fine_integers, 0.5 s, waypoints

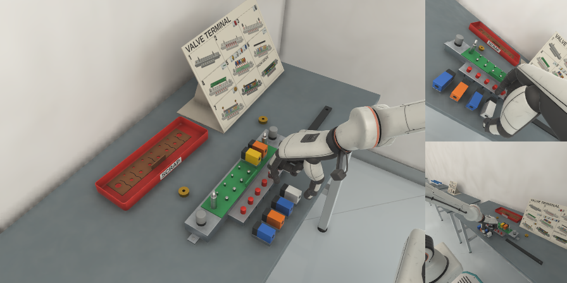R 485 -54 882, 1 0 -100, 100 -6 1, 44, tips 22 21 176, 22 111 178, 8 62 105, -14 57 94, -30 55 85. Base. Camera 306 631 1695, 38 -61 -69, -86 -51 -1
48528,-5359,88163,22870,21469,49,4381,2166,2128,17643,2154,11108,17813,842,6170,10496,-1387,5716,9408,-2994,5524,8463,0,0,0

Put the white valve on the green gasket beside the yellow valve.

48580,-5328,85975,22893,21387,40,4349,2159,2132,17644,2156,11134,17811,837,6166,10477,-1392,5724,9402,-2958,5515,8468,-33,-51,0
